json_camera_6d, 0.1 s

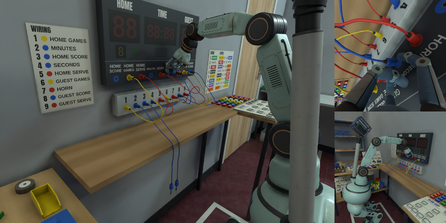R 31 -213 1055, -43 69 59, -63 -69 35, 38, tips 0 28 102, 23 13 146, -24 13 146. Base. Camera 1262, 5 -95 -32
{"arm": {"position": [0.031, -0.213, 1.055], "rotation": [-0.646, 0.220, -0.731, -0.630, -0.694, 0.348], "gripper": 0.038, "thumb": [0.000, 0.028, 0.102], "index": [0.023, 0.013, 0.146], "middle": [-0.024, 0.013, 0.146]}, "base": [0.000, 0.000, 0.000]}

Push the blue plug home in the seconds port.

{"arm": {"position": [0.036, -0.212, 1.051], "rotation": [-0.652, 0.217, -0.726, -0.630, -0.688, 0.361], "gripper": 0.038, "thumb": [0.000, 0.028, 0.102], "index": [0.023, 0.013, 0.146], "middle": [-0.023, 0.013, 0.146]}, "base": [0.000, 0.000, 0.000]}
